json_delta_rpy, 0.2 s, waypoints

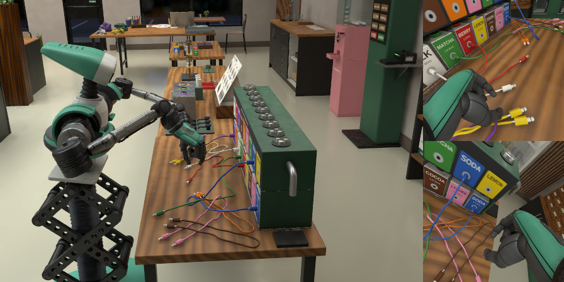R 471 -330 263, 1 -1 -100, 98 -18 1, 14, tips 15 27 124, 15 67 125, 6 43 74, -10 40 66, -22 39 60. L 424 264 69, -26 -39 -88, -78 63 -4, 13, tips 15 -27 124, 15 -67 126, 6 -44 74, -10 -40 66, -22 -40 59. Base. Camera 480 -1735 875, 3 93 -36, 100 -4 -2

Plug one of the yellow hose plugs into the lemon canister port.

{"right": {"position": {"x": 0.1, "y": -0.2, "z": -0.1}, "thumb": {"thumb_x": -0.1, "thumb_y": -0.3, "thumb_z": -0.2}, "index": {"index_x": -0.4, "index_y": 0.3, "index_z": -0.1}, "middle": {"middle_x": -0.1, "middle_y": 0.3, "middle_z": -0.2}, "ring": {"ring_x": 0.0, "ring_y": 0.0, "ring_z": -0.1}, "little": {"little_x": 0.3, "little_y": 0.0, "little_z": 0.1}}, "left": {"position": {"x": -4.2, "y": -3.1, "z": -4.1}, "rotation": {"roll": 0.1, "pitch": 0.1, "yaw": -0.3}, "thumb": {"thumb_x": -0.2, "thumb_y": 0.5, "thumb_z": 0.2}, "index": {"index_x": -0.2, "index_y": -0.2, "index_z": -0.1}, "middle": {"middle_x": -0.1, "middle_y": -0.3, "middle_z": -0.5}, "ring": {"ring_x": -0.1, "ring_y": -0.3, "ring_z": -0.9}, "little": {"little_x": 0.5, "little_y": -0.1, "little_z": -0.7}}}
